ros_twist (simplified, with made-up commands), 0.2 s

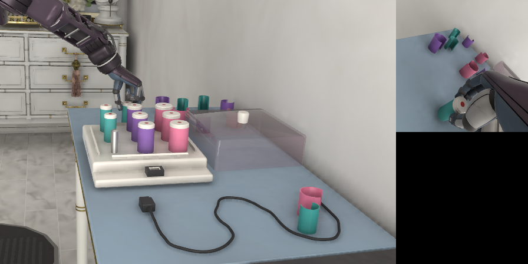R 439 -274 58, 0 0 -100, 100 9 0, 20, tips 13 21 105, 20 55 105, 5 53 105, -8 34 54, -18 33 49. Base. Camera 249 -1611 418, 27 92 -30, 96 -26 7

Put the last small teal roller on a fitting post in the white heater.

twist: {linear: {x: -0.006, y: -0.029, z: 0.136}, angular: {x: 0.00, y: 0.00, z: -0.23}}
gripper: {position: 0.005}
thumb: {thumb_x: 0.000, thumb_y: 0.000, thumb_z: 0.000}
index: {index_x: -0.002, index_y: -0.008, index_z: -0.002}
middle: {middle_x: 0.000, middle_y: 0.000, middle_z: 0.000}
ring: {ring_x: 0.000, ring_y: 0.000, ring_z: 0.000}
little: {little_x: 0.000, little_y: 0.000, little_z: -0.005}
cmd_vel: {linear: {x: 0.000, y: 0.000}, angular: {z: 0.00}}
